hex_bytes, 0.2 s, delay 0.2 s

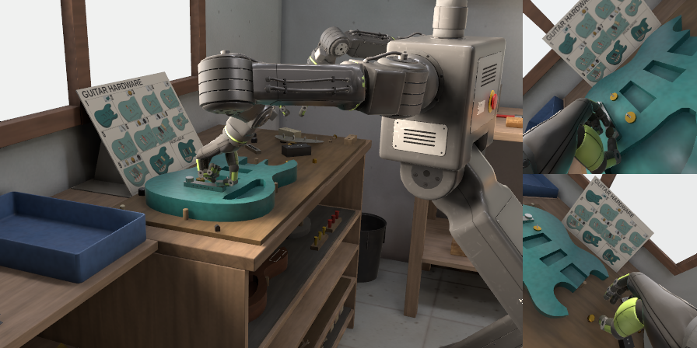R 97 312 1632, 0 100 0, -96 0 29, 27, tips 15 26 124, 24 68 125, 6 68 125, -10 40 66, -21 39 60. L -93 428 1304, 0 100 0, 85 0 -53, 11, tips 17 -29 107, 18 -66 108, 6 -44 74, -10 -41 66, -21 -39 60. Base. Camera 496, 0 29 96, 100 -1 0

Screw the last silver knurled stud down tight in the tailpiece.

7FB803802800800800B6B80080080080080080080080080080080080080080080080580280380C80826DE2A800800800800800800800800800800800800800800800800800800
